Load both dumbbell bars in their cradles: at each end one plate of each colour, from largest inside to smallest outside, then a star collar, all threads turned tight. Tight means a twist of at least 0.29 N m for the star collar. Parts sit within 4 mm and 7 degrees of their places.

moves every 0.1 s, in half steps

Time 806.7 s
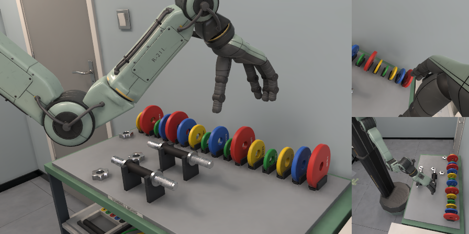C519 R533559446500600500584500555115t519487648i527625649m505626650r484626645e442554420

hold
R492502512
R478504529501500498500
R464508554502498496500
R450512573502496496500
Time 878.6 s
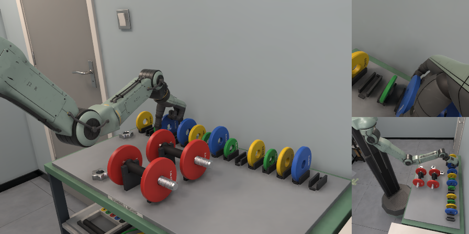C519 R482619571485598514570500572065t519498649i520612650m508553576r487551568e429576465

R502474501500500500500
R501474498
R499476497
hold
R500490500
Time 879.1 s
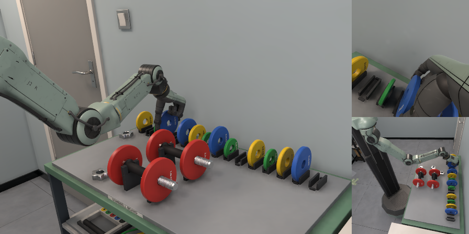C519 R482615571485598514570500572066t519498649i520612650m508554575r487552567e429575465

R500494500
hold
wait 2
R499492497
R499490497
hold
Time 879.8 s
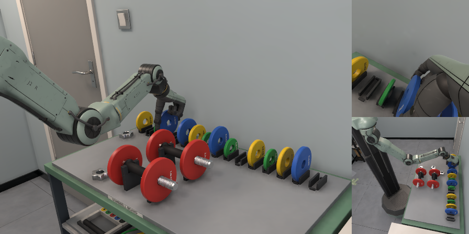C519 R482615571485598514570500572066t519498649i520612650m508554575r487552567e429575465

hold
hold
R501472498t504546497
R502448496
R507426481
R513416462
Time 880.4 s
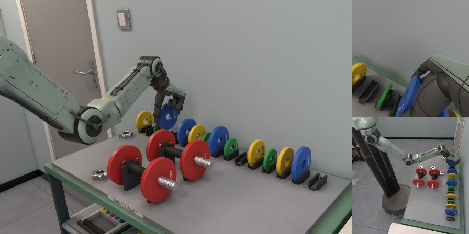C519 R483608571485598515570500572066t520498649i520612650m508554575r487552567e430574466

R521414445
R527418433
R530430423
R532440418
R534454410
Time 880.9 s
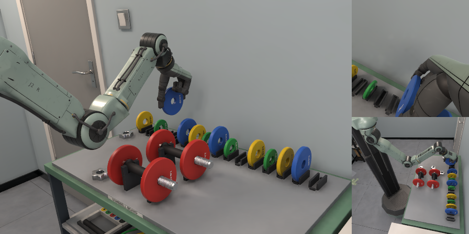C519 R490586552485598515570499572066t520498649i520612650m508554575r487552567e435576460

R536466406
R536480402
R537490400
R537496400
R539496401
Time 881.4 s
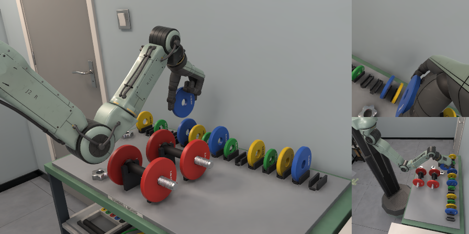C519 R500582526485598515570499572066t520498649i520612650m508554575r487552567e440580448

R539496401
R538496403
R536496402
R536496402
R538496403
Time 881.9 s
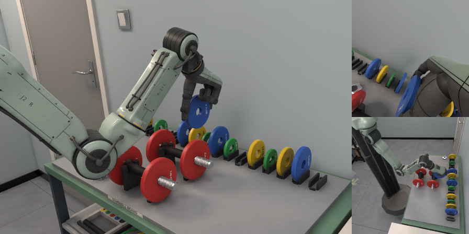C519 R511582499485598515570500572066t520498649i520612650m508554575r487552567e444583435

R538498403
R537504404
R532518409
R526544426
R521570445
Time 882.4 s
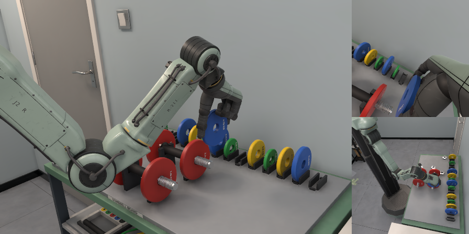C519 R521588474485598515569500572066t520498649i520612650m508554575r487552567e446585422

R511586470
R503590490
R493578505
R486558511
R483538516
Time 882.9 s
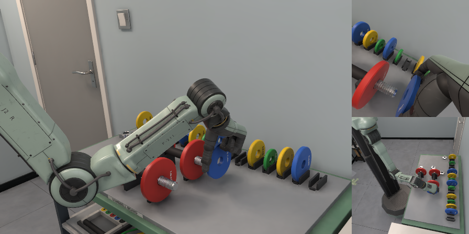C519 R521611471484598514569500572066t520498649i520612650m508554575r487552567e436590419

R483526516
R488510510
hold
hold
hold
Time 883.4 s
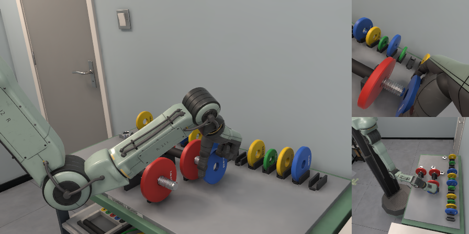C519 R519615473485598514570500572066t520498649i520612650m508554575r487552567e433591419

R495496506
R489498512
R484498519
R478494522
R468494529
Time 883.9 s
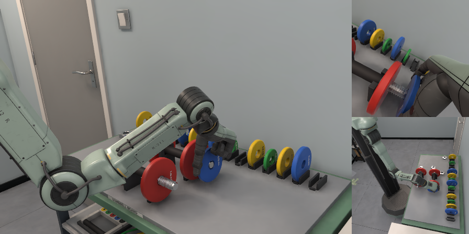C519 R515615478485598514570500572066t520498649i520612650m508554575r487552567e430592420

R462496535
R469496531
R475496523
R485496512
hold
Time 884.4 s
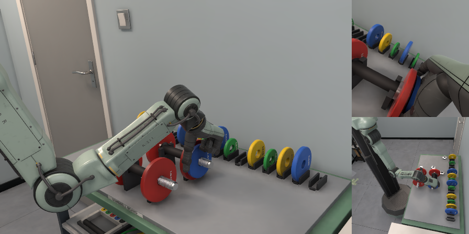C519 R508615484485598514570500572066t519498649i520612650m508554575r487552567e426593421

hold
R499500502t502527501i501473500
Rt501512501i500488501
Rt501500500i500501500
Rt501500500
Rt501500500i501500500
R498500499t501500500i501500500
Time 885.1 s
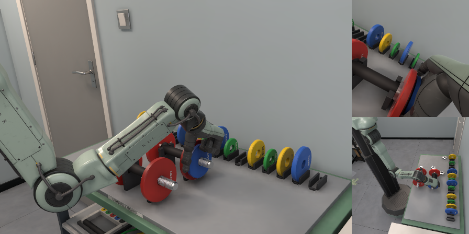C519 R508615484485598514570500572069t518496648i519614650m508554575r487552567e426593421

Rt501498501i501502501
Rt502498501i501506500m500499504r500499504
Rt502494500i501506500m500498508r500498506
Rt503492498i502507499m500499510r500499506
R501494498i501505499m500499509r500499507
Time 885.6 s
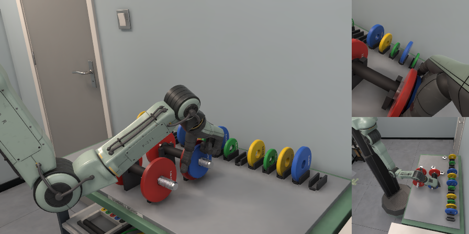C519 R508615484485598514570500572081t520488648i520623649m508553584r487550573e426593421

R509482491t502494498i501505498m500500506r500499506
R522464484t499499500r500499505
R537448480501500498500t499502501i499500500m500500502r500499503
R558450482m500500501
R583470486500500496500
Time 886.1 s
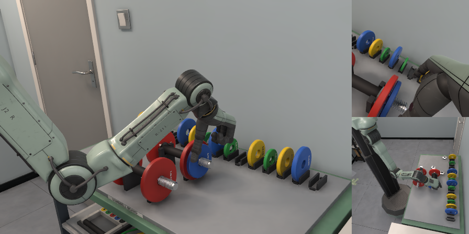C519 R519604480486598515569499572081t520488648i520624649m508552589r487548580e435590422

R599488490501500494500
R606496490502500492500
R605496492502500492500
R603494491502502492500
R603494491503502490500i500499500
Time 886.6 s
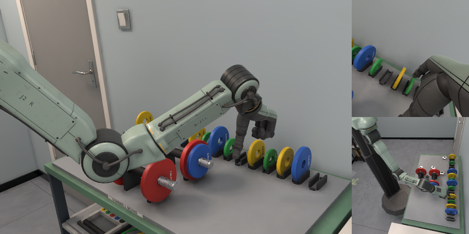C519 R548603478492598517569494572081t520488648i519624649m508552589r487548580e454579424

R604496490503502490500
R601496490502502492500
R593498493502500492500i500501500
R584502493502500492500
R568514494502502492500
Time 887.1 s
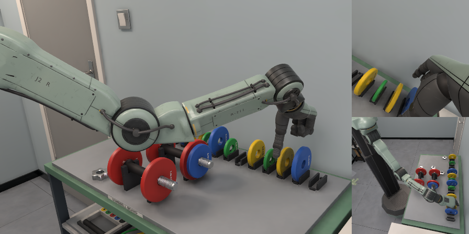C519 R574602476497598519569488572081t520488648i519624649m508552589r487548580e473561424

R554528496
R538544497500502496500
R521556499
R509560500
R502552501
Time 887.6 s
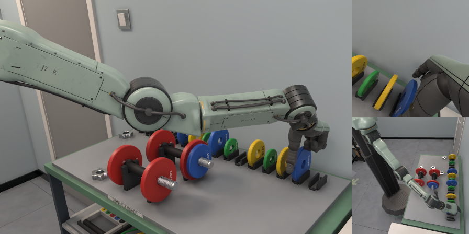C519 R581615475499598519569487571081t520488648i519624649m508552589r487548580e480551424

R500536500
hold
R500502500
hold
hold
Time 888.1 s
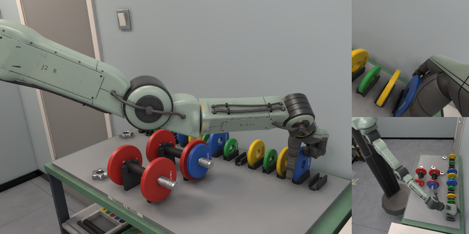C519 R581619475500598519569487571081t520488648i519624649m508552589r487548580e481550425

R500500500501500498500
R500500500t499504501i500498501
Rt500508501i500495501
Rt500511501i500492501
Rt500511500i500491501
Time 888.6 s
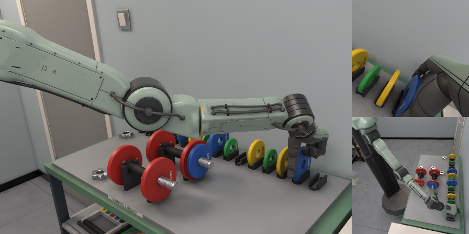C519 R581619475500598519569486571068t520498649i520618650m508552589r487548580e480551424

Rt500510499i500499500
Rt500505501i500492502
Rt500522502i501475503m500500497r500500497
Rt501537500i502457500m500500496r500500496
Rt502544498i503454499
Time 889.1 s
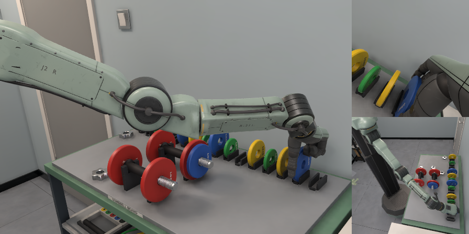C519 R581619475501598519569486571065t520499649i519614650m508552586r487548577e480551424

Rt502545497i503455498m500500496r500500496
Rm500500496
Rt502546497m500500496r500500497
Rm500500496r500501497
hold
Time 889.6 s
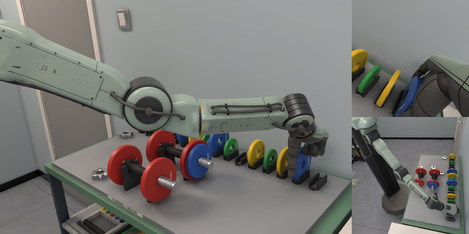C519 R581619475500598519569486571065t520499649i519613650m508552580r487549572e480551424

Ri504457498m500500496r500501497
hold
Rm500501497r500501497
R500500500
R500498500
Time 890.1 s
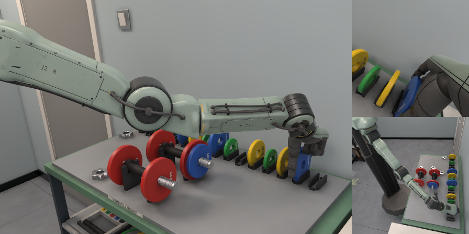C519 R581619475500598519569486571066t519499649i520613651m508553576r487550568e480551424

R500492500r500501499
R500486500
R500478500
R502474501
R500476500
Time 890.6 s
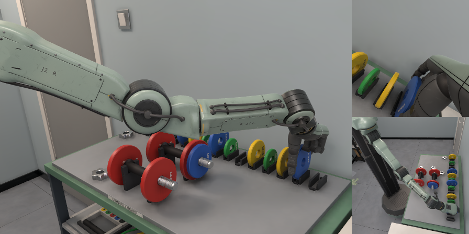C519 R581616475500598519569486571066t519498649i520613651m508553576r487551567e480552424

R500478500
hold
Rt504547497i502458498m500501500
hold
hold
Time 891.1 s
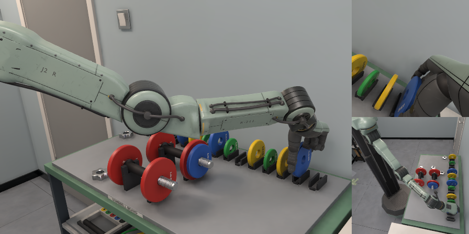C519 R581614475500598519569486571066t520498649i519613651m508554576r487551567e479553424

R498470499
R497450496
R484450487
R465462476
R455468469
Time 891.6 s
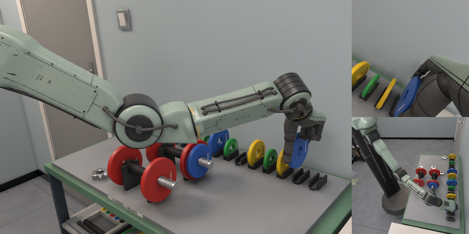C519 R577606473501598519569486571066t520498649i519613650m508554576r487551567e475559423

R448472460
R438482453
R430488447
R421490444
R413490443
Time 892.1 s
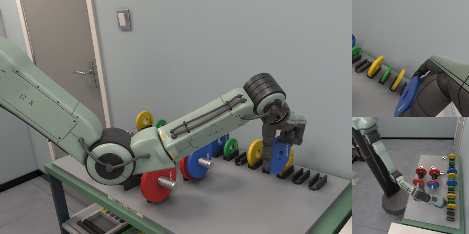C519 R558602458501598519569485571066t521498649i519613650m508554576r487551567e460575416

R407494449t501547497
R404498456
R402504464
R400506472
R398510480
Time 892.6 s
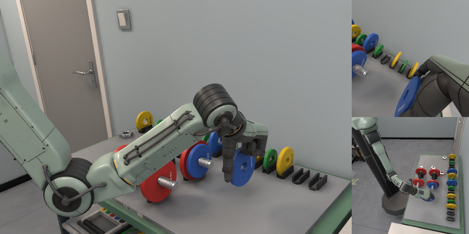C519 R534602449502598519569485571066t520498649i519613650m508554576r487551567e438589410

R396512484
R395514485
R397514486
R398514485
R407516489
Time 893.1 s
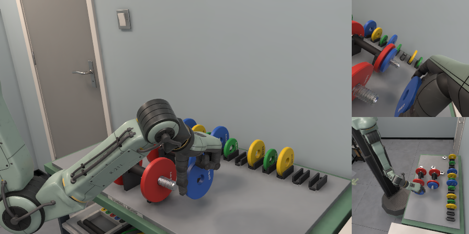C519 R506607444501598519569485571066t520498649i519613650m508554576r487551567e412597409

R428522500
R451526509
R468528515
R482522513499498502500
hold
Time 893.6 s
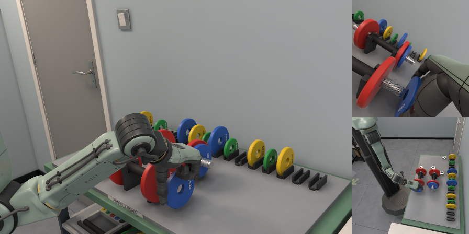C519 R493614446500598519569486571066t520498649i519613650m508554576r487551567e397599409

R498498499
hold
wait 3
R499496502
hold
R500496500
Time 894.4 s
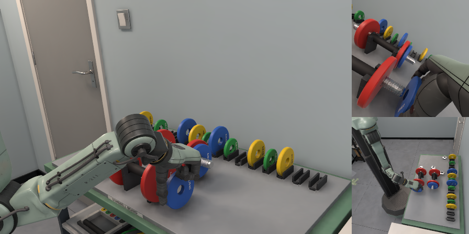C519 R493615446500598519569486571066t520498649i519613650m508554576r487551567e397599409

hold
Rt500547496i504459498
hold
R493494505
R485494512t503547497
R480494517
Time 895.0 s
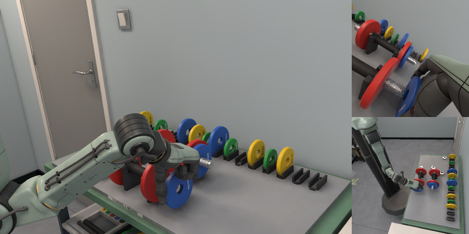C519 R492615447500598519569486571066t517498649i520613651m508554576r487551567e396599409

R478492522
R470494529
R463496533
R467494530t505547497
R472494524
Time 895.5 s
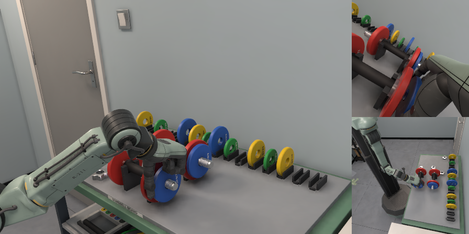C519 R484614455500598519569486571066t517498649i520613651m508554576r487551567e389599408

R484496514
hold
hold
R497500501t502533500i502472501
Rt501514501i501488501
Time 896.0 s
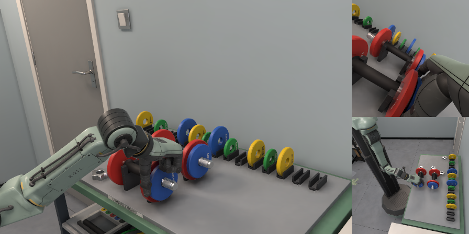C519 R482614457500598519569486571066t518498649i519613650m508554576r487551567e387598408

Rt500499500i500500501
Ri500500501
R497498501500500500500t500499500
Ri501499500
Rt501499501i501501500
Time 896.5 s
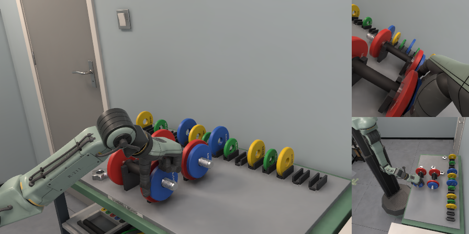C519 R482614457501598519569486571071t517495649i518615651m508554576r487551567e387598408

R498502499t502496500i502506499m500500502r500499503
Rt503493499i502510498m500498509r500499506
Rt503492498i502510498m500499508r500499507
R501496498i502504499m500501506r500499507
R508484493t502496499i501502500m500500505r500499506
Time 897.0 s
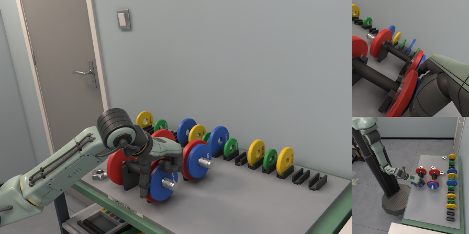C519 R482614457500598519569486571084t520486647i520626648m508553584r487550575e387599408

R518464487498500499500t501500500i500498501m500499507r500499504
R526438484496500498500t499502501m500499504r500499503
R535420493492500494500t499503501
R546416519482502487500i499499500
R551428546475502483500
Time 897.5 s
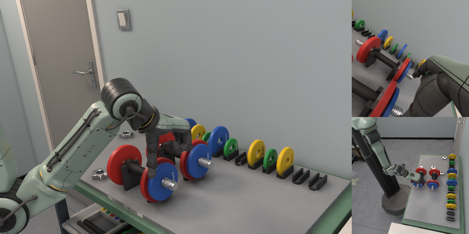C519 R490596456507599512569487572081t520488648i520624649m508553589r487548580e404598411

R545452565474502480500
R540472576476502481500
R538486584477502479500
R536494592477502479500
R535502598477502479500
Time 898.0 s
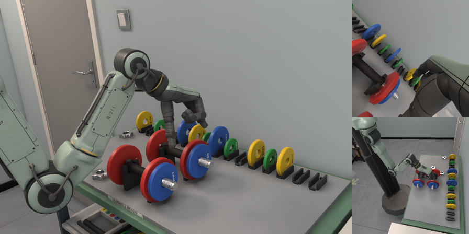C519 R502589476524596488568492573081t520488648i519623649m508553589r487548580e420595425

R539504605475500478500
R539504605474500476500
R539506605474502476500
R539514600476502477500
R537524595475500478500
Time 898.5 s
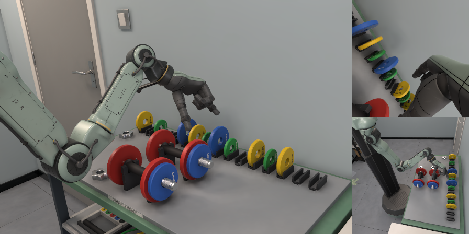C519 R514589504542584465569496572081t520488648i519623649m508553589r487548580e426587445

R534536584477500479500
R531544572480500481500
R528552564482498482500
R527558554483498485500
R525564544485500486500
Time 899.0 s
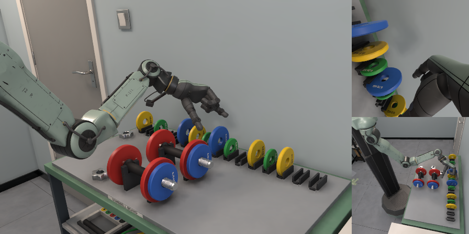C519 R523600523554567449569499572081t520488648i519623649m508553589r487548580e428580459

R520566535488500489500
R513570522492498494500
R508570511496498496500
R504564502
R501552498
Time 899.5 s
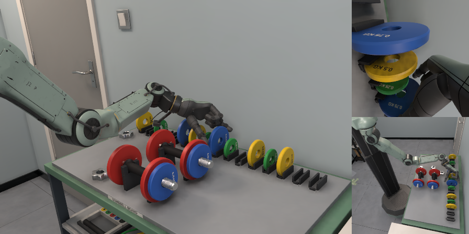C519 R526617530558558443570500572081t520488648i519623649m508553589r487548580e429575465

R500530496
hold
hold
hold
hold
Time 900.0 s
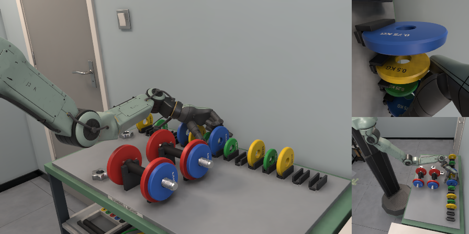C519 R526620529558559444569500572081t520488648i519623649m508553589r487548580e429576464

Rt500501500i500494501
Rt500504501i500491501
R500500500t500507501i500489501
Rt500510500i500489500
Rt500511500i500500501
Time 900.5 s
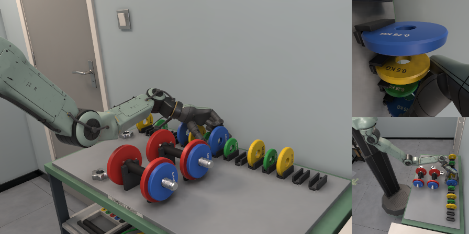C519 R526620529558559444569500572068t520496649i519613649m508553589r487548580e429576464

Rt499502500i500498500
Rt500514502i501482501m500500498r500500498
Rt501529502i503463499m500500496r500500496
Rt502544500i504453496
Rt502544499m500500496r500500496
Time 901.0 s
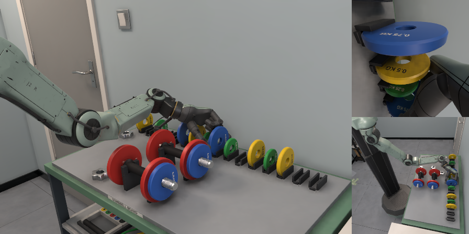C519 R526620529558559444569500572065t520497649i520611650m508553586r487548576e429576464

Rt502546498i504454495m500500496r500500497
Rm500500496r500500497
Rm500500496r500501497
hold
Rm500500496r500501497
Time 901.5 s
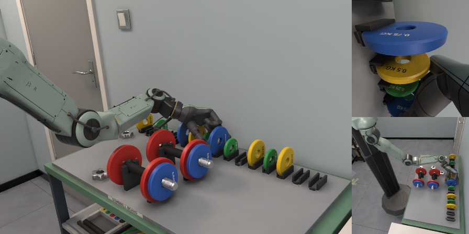C519 R526620529558559444569500572065t520498649i520611650m508553580r487549571e429576464

hold
Rm500501497r500501497
hold
R500496500
R500492500r499502499
R500486500
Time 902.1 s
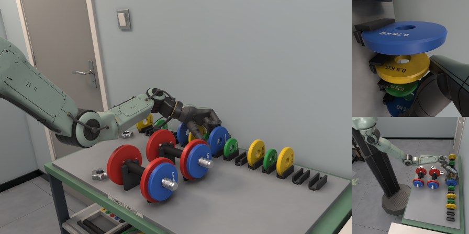C519 R526620529558559444570500572066t521498649i521611650m508554576r487551568e429576464

R499478502
R499474502
R499478502
R499482502
hold
